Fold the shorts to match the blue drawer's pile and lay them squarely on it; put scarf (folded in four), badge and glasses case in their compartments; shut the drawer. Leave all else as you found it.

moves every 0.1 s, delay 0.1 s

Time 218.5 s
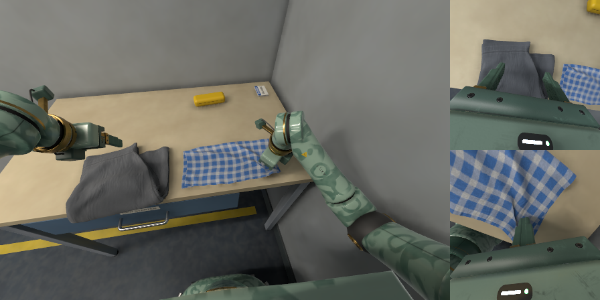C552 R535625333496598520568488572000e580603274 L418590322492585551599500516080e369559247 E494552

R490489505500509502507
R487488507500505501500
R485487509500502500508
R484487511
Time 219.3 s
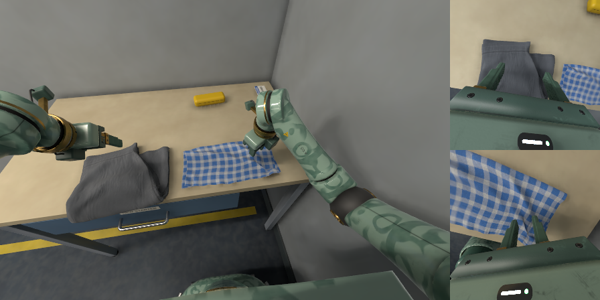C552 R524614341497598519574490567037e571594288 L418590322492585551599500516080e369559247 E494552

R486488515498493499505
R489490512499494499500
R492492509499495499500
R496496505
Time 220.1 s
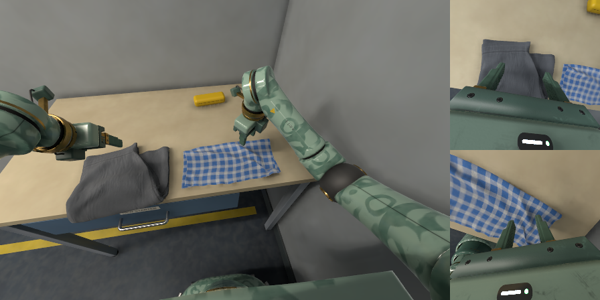C552 R518609348497599515565490575042e566588295 L418590322492585551599500516080e369559247 E494552

B499514500
B499525500
B498531499
B498529499
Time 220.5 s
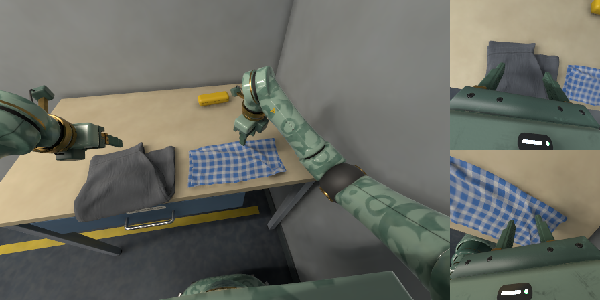C552 R518609348497599515566490575042e567588295 L418590322492585551599500516080e370559247 E494552

B499518500
hold
hold
hold
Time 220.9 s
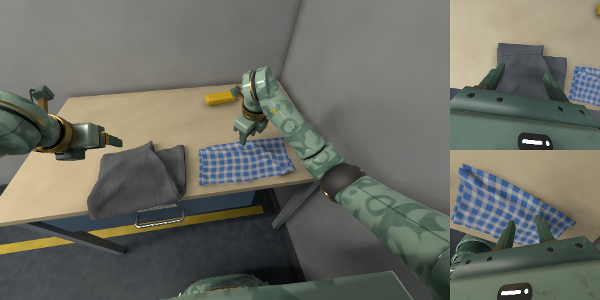C552 R517609348497599515566490575042e566588295 L418590322492585551599500516080e369559247 E494552

hold
hold
hold
hold
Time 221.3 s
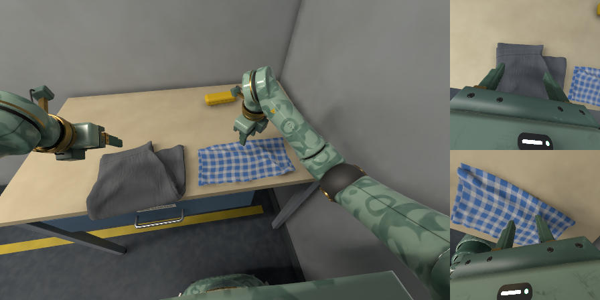C552 R518609348497599515566490575042e566588295 L418590322492585551599500516080e369559247 E494552

R500500501500496500500 L506501499
R500500502499491499500 L513503499499501500495
R501501503499487498500 L521505499
R502501504499484498500 L526506499499501501497
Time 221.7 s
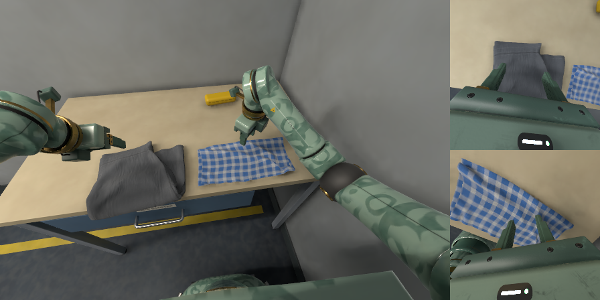C552 R518610349497599514556490582042e566587296 L423591321492586551599500515075e371561251 E494552

R502500504499482499500 L529506498498501501500
R502500504498482498500e498497502 L529506498498502500497
R501501504498482498500e496498502 L528507498498502500500
R500501504499482498500e495499502 L528507498498501500497
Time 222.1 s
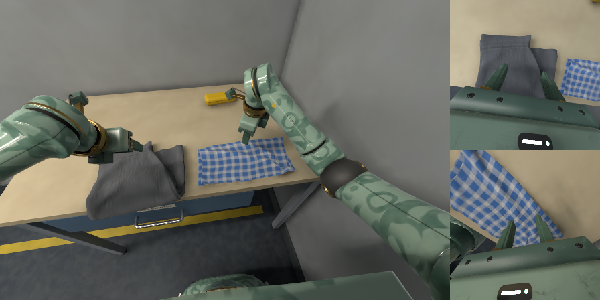C552 R518610351497599510532491594042e566585297 L435594321492587549599502513069e378565260 E494552

R502501504499482498500e496499501 L528506498498501500500
R502501504499482498500e496497502 L528506498498502501497
R501501504499482498500e498496503 L528506498
R501501504498483498500e498496503 L528507498498501500497
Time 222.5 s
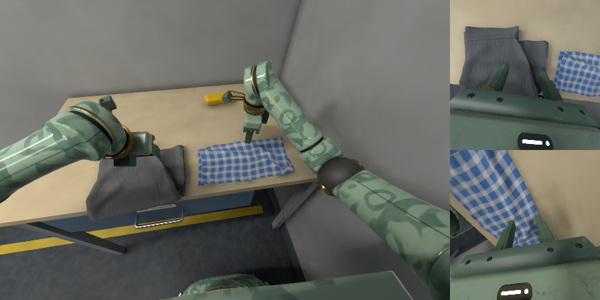C552 R519611353497600508505492600042e564584298 L447597320492588547599503511063e386568270 E494552

R502501504498483498500e496497503 L528506498498501500500
R502500504499482498500e496497502 L528506498498502500497
R502500504499482498500e496497502 L528506498
R501501504499482498500e495497502 L528507498498502500500
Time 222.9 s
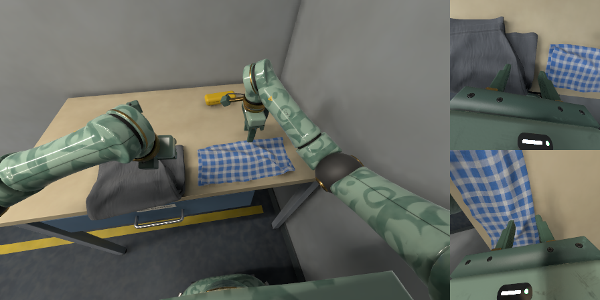C552 R519612354498600504479495598042e563583299 L459600320493589545600504509057e395570278 E494552

R500502503499482499500e495498501 L528507499
R500502503499482499500 L528507500498502500496
R500502501499482499500 L527507501498502500500
R499502500500482499500e496502500 L528508501497502499500
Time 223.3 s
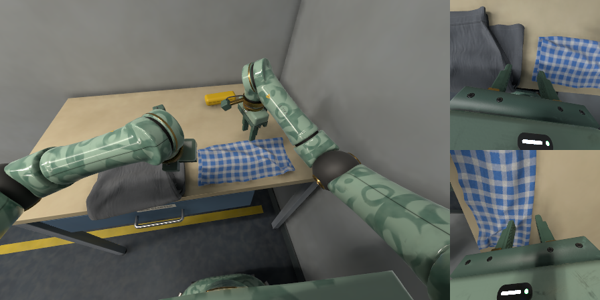C552 R519613356499600502453498588042e561582300 L470603320493591542600505506053e405571284 E494552

R499502501500483500500 L527508502497502499500
R498503500500482500500e495503499 L527508502497502499496
R498502500500482500500 L527507503497502499500
R498503499500482500500 L528508503497502499500e525510503
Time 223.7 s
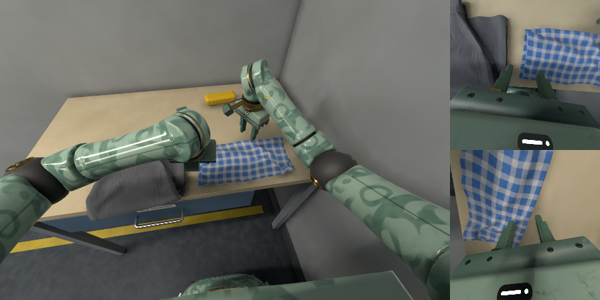C552 R519614356499600502432498573042e559582299 L482607321495593538600504503049e416573288 E494552

R498503500500482499500e495501499 L527508503498503498500
R498503500500482499500 L527508502498503498496
R498502500500482500500e494503498 L527508502497502499500
R499502500500482500500 L528508503497502499500
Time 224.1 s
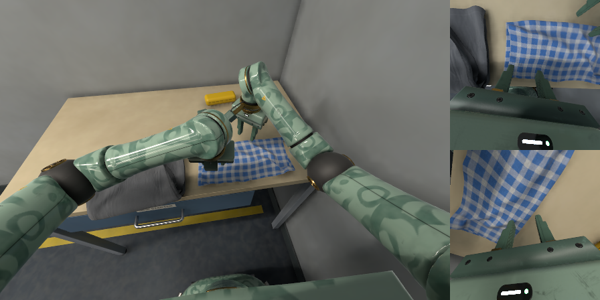C552 R518615356499600502414499552042e558583299 L494610323498594534600502500045e427576289 E494552

R498503499499483500500 L528508503497502499500
R498502500500482500500e495500500 L527509503498502499497
R498502501500482500500 L526510503498502499500
R498503500500482499500e494502499 L525511504499502499500
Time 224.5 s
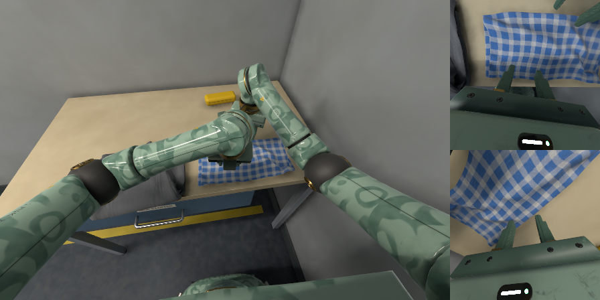C552 R517617357499600500404499528042e556583299 L505615325500595530600501497042e437578289 E494552

R498503500500482499500 L524512505
R498504500500483500500 L522513505500500499500
R498506500500484500500 L520514504
R498511498500485500500 L517514504
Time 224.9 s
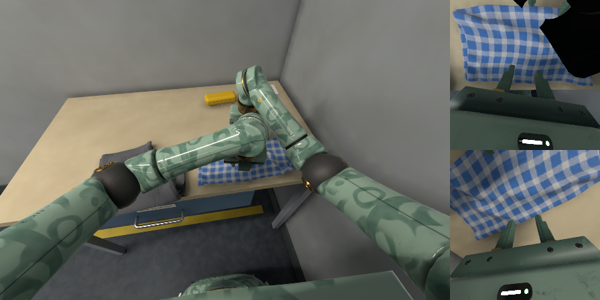C552 R516619357500600500400500502042e555583298 L515620327501596529600500496042e447579288 E494552

R498515498500491500500 L511512503
R498515498 L505508502
R498510498 L501504500
hold
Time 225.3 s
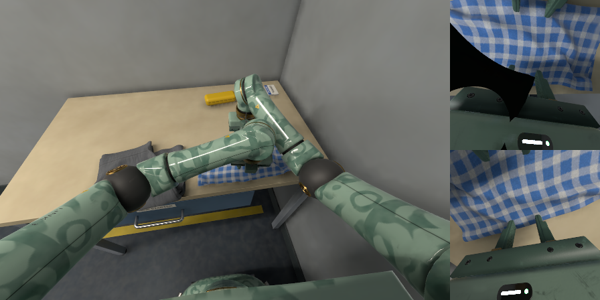C552 R515624356500600500400500494042e553586296 L518624328501596529600500496042e450580287 E494552

hold
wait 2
R500501499 L501501500
R500503498e503500500 L502503499
R499504497 L503505498
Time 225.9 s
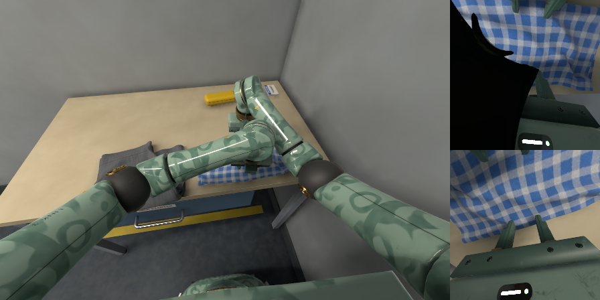C552 R515625356500600500400500494042e554586296 L518625328501596529600500496042e450580287 E494552

R499504496500500499500 L503506498
R498505496 L503505499
R499504497 L502504499
hold
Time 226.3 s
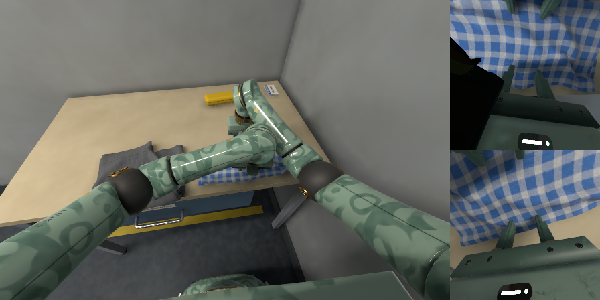C552 R515627355501600500400500494042e554587295 L520627328501596529600500496042e452581286 E494552

hold
L500499500
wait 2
R500501500 L500501500
R500502500 L500502500
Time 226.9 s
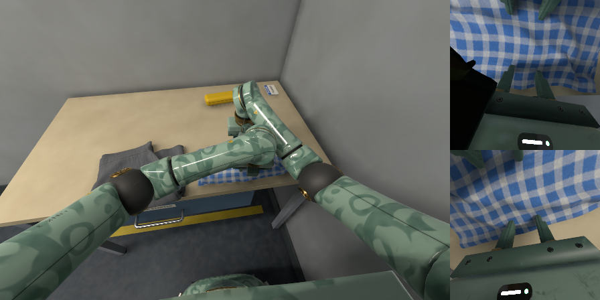C552 R515628354500600500400500494042e554587295 L520628328501596529600500496042e452581286 E494552

R500503499 L500503500
R500503499 L500502501
R500503499 L500502501
R500503499 L500502501
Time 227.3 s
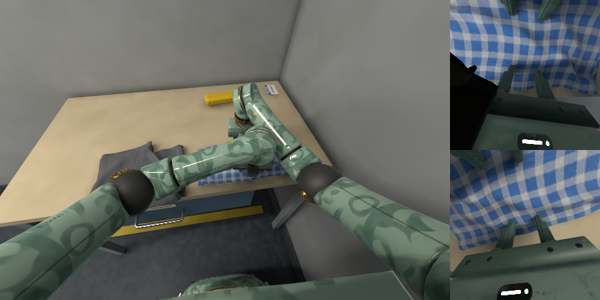C552 R515629354500600500400500494042e553588295 L520629328501596529600500496042e452581286 E494552

R500504499 L500503500
R500504500
hold
hold
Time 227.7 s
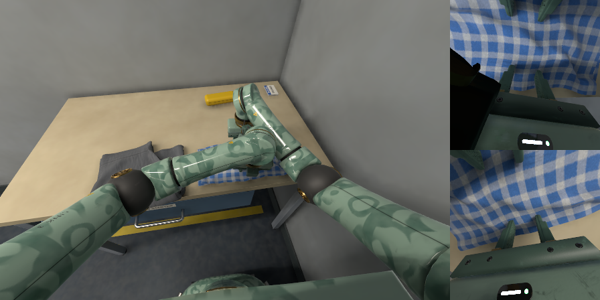C552 R515629355500600500400500494042e553588295 L520629329501595530600500496042e452581286 E494552

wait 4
R500503499
hold
hold
hold
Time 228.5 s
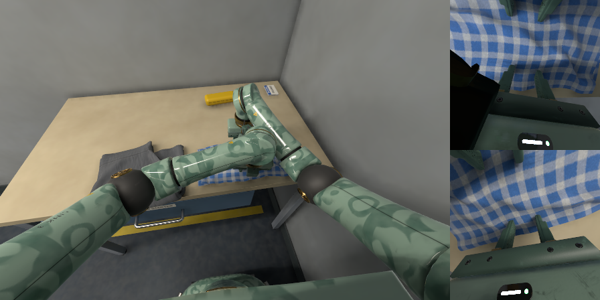C552 R515629355500600500400500494042e553588295 L520629328501596530600500496042e452581286 E494552

L500503500500501500500
R500504500499499500495 L500503500500501500495
hold
R500504499500500500500
R500503499
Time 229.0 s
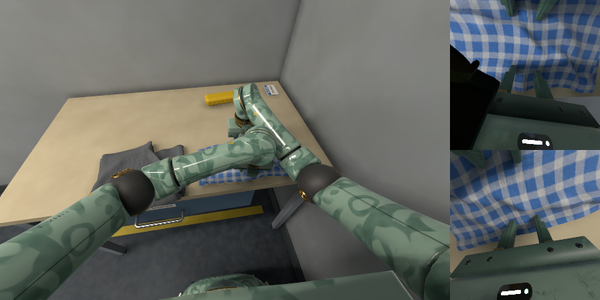C552 R515629355500600500400500494037e553588295 L520629328501595530600500495038e452581286 E494552

R500503499500500500497 L500503500500500500496
R500504499499500500497
hold
hold
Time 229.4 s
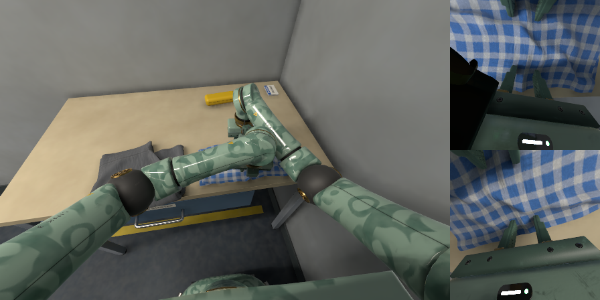C552 R515629355500600500400500494035e553588295 L520629328501595530600500495034e452582286 E494552

R500503500500500500495 L499503500499500500496
hold
hold
R501504499
R501504499500500500496 L500503500500499500496
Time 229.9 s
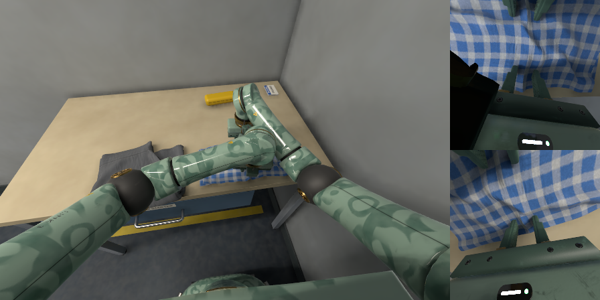C552 R515629355500600500400500494030e553588295 L520629328501596530600500495031e452581286 E494552

hold
L500503500500500500500
R500503500499500500500
R500504500499500500495 L500504500500500500495
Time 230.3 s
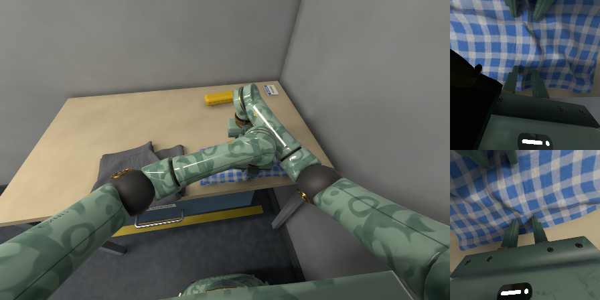C552 R515629355500600500400500494027e553588295 L520629329501595530600500496027e452581286 E494552

hold
L499503500
R500503499
R500503499500500500496 L499503500499500500496
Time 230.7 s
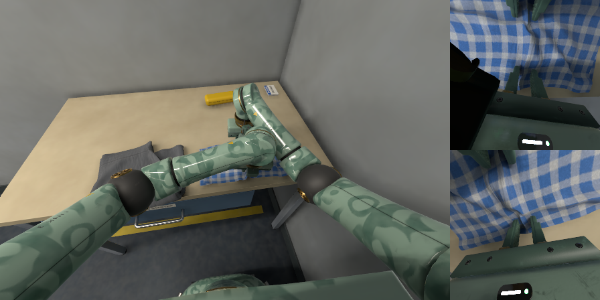C552 R515629355500600500400500494023e553588295 L520629328501595530600500496023e452582286 E494552

hold
R501504499
L500504500
R500504500499500500496 L500503500500500500496
hold
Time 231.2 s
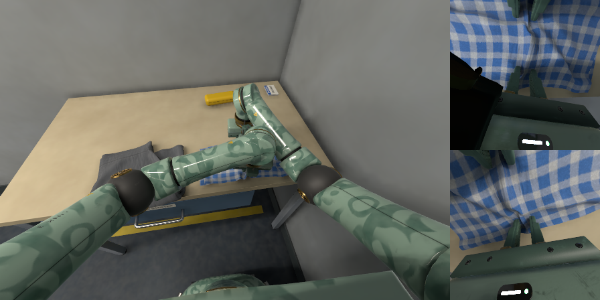C552 R515629355500600500400500494017e553588295 L520629329501595530600500496017e452582286 E494552

hold
L499504500
R500503499500500500495 L500504500499500500495
hold
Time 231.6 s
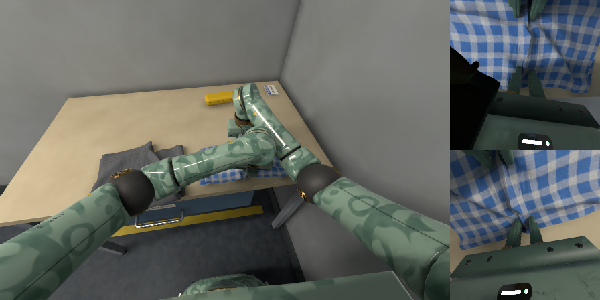C552 R515629355500600500400500494012e553588295 L520629329501595530600500496013e452582286 E494552

L500503500
L500503500500500500500
R500504500500500500494 L499503500500500500494
R501504500500500500494 L499503500500500500494
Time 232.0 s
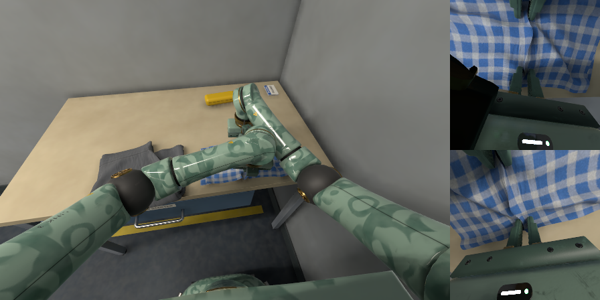C552 R515629355500600500400500494004e553588295 L520629329501595530600500496005e452581286 E494552

hold
hold
R500503499
hold
L500504500
R501504500
L500503499
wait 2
L500504500
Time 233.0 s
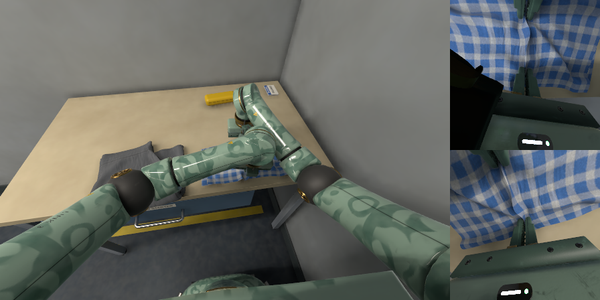C552 R515629355500600500400500494004e553588295 L520629329501595530600500496004e452582286 E494552

R500503499
L500503500
R500504500
hold
hold
hold
R501503500
hold
hold
R500504499
hold
L500504500
hold
L500503500
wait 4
R501503500
hold
R500504500
hold
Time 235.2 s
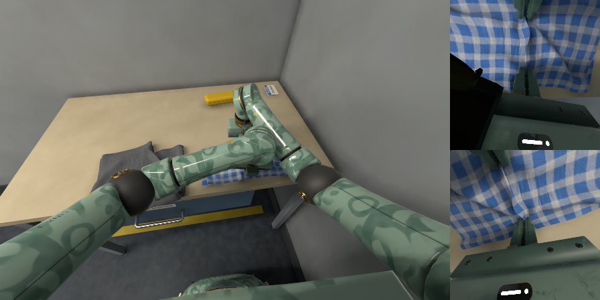C552 R515629355500600500400500494004e553588295 L520629329501595530600500496004e452582286 E494552

hold
hold
L500504500
hold
R501503500 L500503500
hold
R500504500
hold
hold
hold
R501503500 L500504500
hold
L500503500
R500504500
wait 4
R500503500 L500504500
hold
L500503499
hold
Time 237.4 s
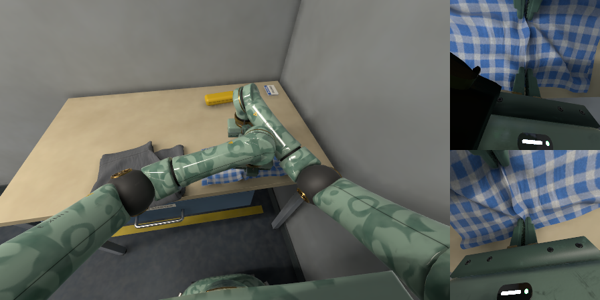C552 R515629355500600500400500494004e553588295 L520629329501595530600500496004e452582286 E494552

R501504500
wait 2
R501501500499500501500 L500501500500500499500
R501498500499501503500 L499499500500500497500
R501493500499501505495e500503498 L499495499500500495500
R500488499499500506500e500502498 L499491499500500494495
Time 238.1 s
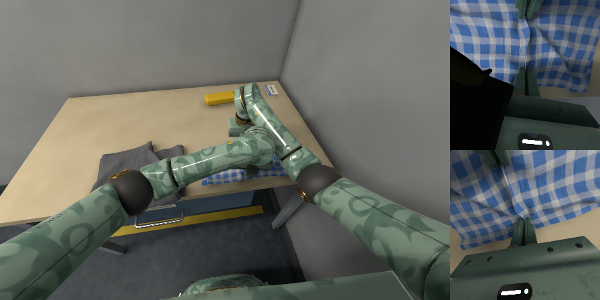C552 R515628354497600499400497494002e553589294 L520629328504595530600497496004e449582286 E494552

R500485499500500505500 L499488499501500495500
R500485500500500504500e500499501 L499486499501500496500
R500484500499500503500e499497502 L500484499500500496500
R500483500499500502500 L500483500500500497500
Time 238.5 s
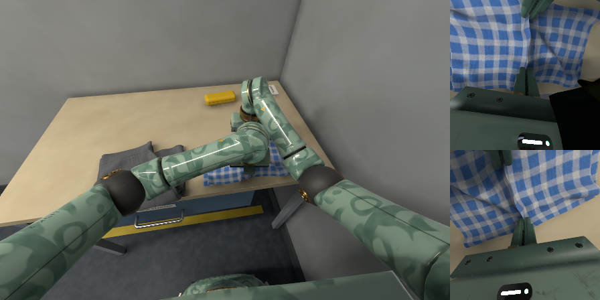C552 R515622354490599498401490494002e554588294 L519623328511594531599490495002e446582286 E494552

R500482500 L500482500
R500482499 L500482499
R500482499 L500483499
R500482500 L500482500
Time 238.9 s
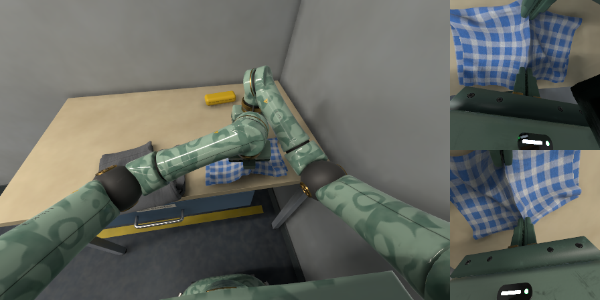C552 R515615354489599498401489494002e556585297 L519616328513594531599488495002e445579288 E494552

R500483500 L501483500
R500482500 L500482500
R500482499 L500482499
R500483499500500501500 L500483499
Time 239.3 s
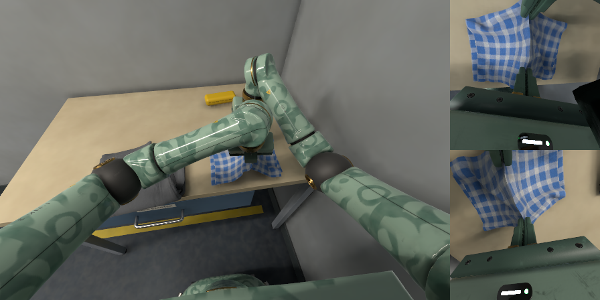C552 R515607354489599498401489494002e558581300 L519608328512594531599488496002e446575290 E494552

R500486500 L500486499
R500489500 L500490500
L500494500
hold
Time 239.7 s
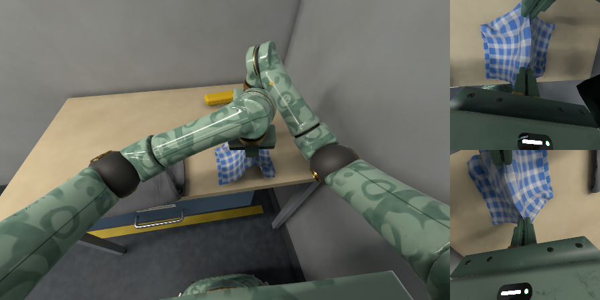C552 R515602355488599498401488494002e559578302 L519603328512594531599489495002e446573292 E494552

R500500499
hold
hold
hold
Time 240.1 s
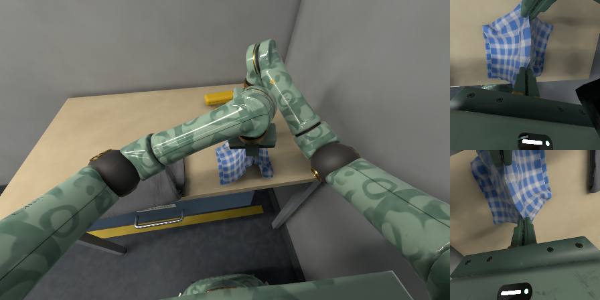C552 R515602354488599498401488494002e559578302 L519603328512594531599489495002e446573292 E494552

hold
R500494500500501500500 L500494499
R500487499 L499488499500501500500
R500480499500502500500 L499481499
R501476500 L498477499500502500500
R501476500499502500500 L498476499
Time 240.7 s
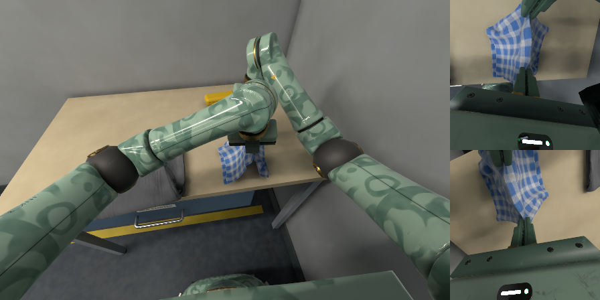C552 R515596354488599498401488496002e561574305 L519597328513594531599488494002e446568294 E494552

R500478499499503500500 L497479499501502500500
R500483500499506500500 L495482500501505500500
R500488501498510500500 L492487501500508500500
R499493501497512499500 L489492502500511501500
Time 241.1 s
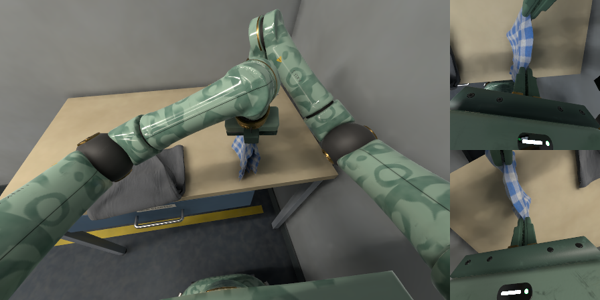C552 R515588355488599497401488503002e564567308 L517589328515594531599489488002e443564296 E494552

R500496502497513499500 L488495504501512501500
R500498501498513500500 L487497504501513501500e489507498
R500498501498513500500 L487497503500513501500e489507497
R500498501497513499500 L486497503500512501500e489505498
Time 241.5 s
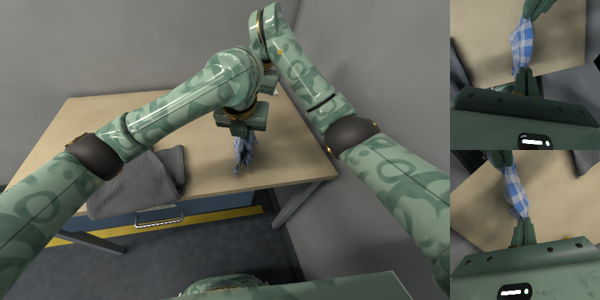C552 R515587355488599496403489522002e563565308 L512587330519594529595490471002e438566295 E494552

R499497502497513499500 L486497504501512501500
R499498502498513500500 L486498504501512502500
R498498501498513500500 L487498504500512502500
R498499500498513499500 L487498506500512502500
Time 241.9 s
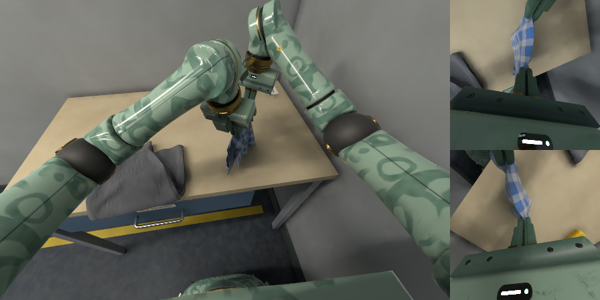C552 R515586356488599494409491541002e562564309 L506586331522594526588492454002e433567294 E494552

R497499501498513499500 L486499507500513502500
R497500501498513499500 L486499508500513502500
R497500501499513499500 L486499509500512502500
R497499501499513500500 L486500509501512502500
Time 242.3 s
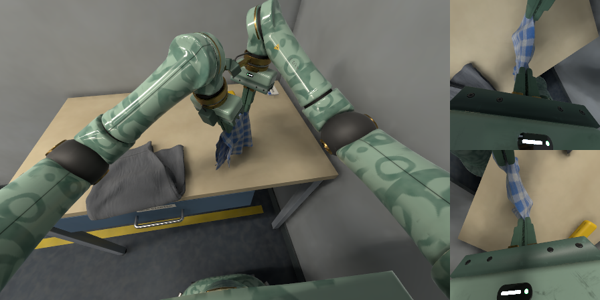C552 R514586357488599493419494558002e560563309 L500586335524595521578494438002e430567294 E494552

R496499501498513500500 L486500509501512503500e497503498
R496499501498513499500 L486500509500512503500
R496499501499513499500 L486499509500512503500
R497500501499513499500 L486499509500512502500
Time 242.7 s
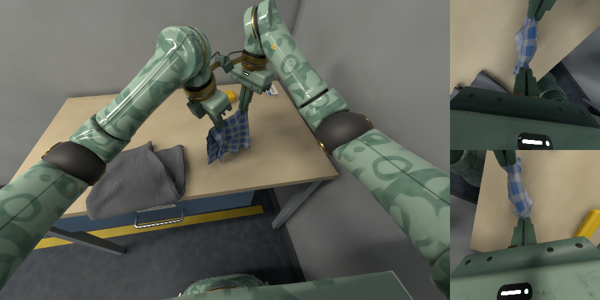C552 R512586358488599493432497573002e558563309 L494586339524596516566496425002e429568294 E494552

R496500500498513499500 L486499509500512502500
R495499501499513500500 L487500510500512502500
R495499501499513500500 L488500512501513503500
R495500501499513500500 L489500512501513503500
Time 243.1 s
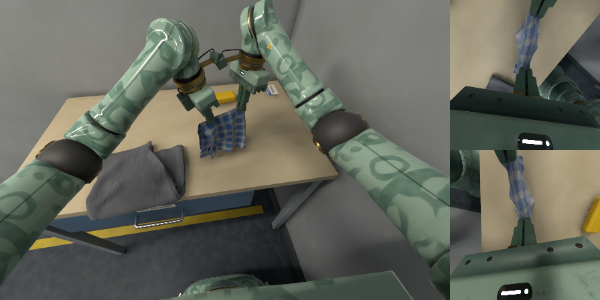C552 R510586358487599494447498585002e556563309 L488586343523597512551498414002e428566294 E494552

R495500502500514500500 L489499513500512502500
R494500501500513500500 L489499513500512502500
R494499501500513500500 L489499513500512502500e509496503
R494499501499513500500 L489499513500512503500
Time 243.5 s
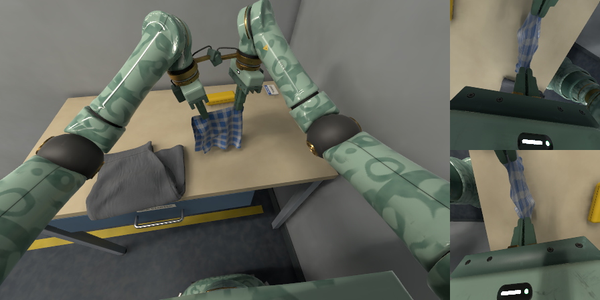C552 R508586359486599496465499594002e553564308 L484586349522597507534499406002e431564295 E494552

R495499501499513500500 L490500513500512503500
R496499502500511500500 L491500511501510502500
R496499501500508500500 L493499508501507501500
L496499504
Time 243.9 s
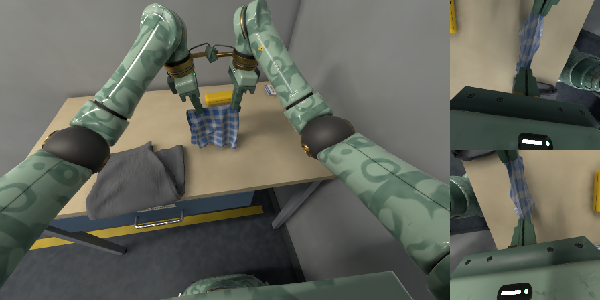C552 R506586360485599497482500598002e550565308 L480586355520598503518500402002e434561296 E494552

L498499501500501501500
hold
hold
hold
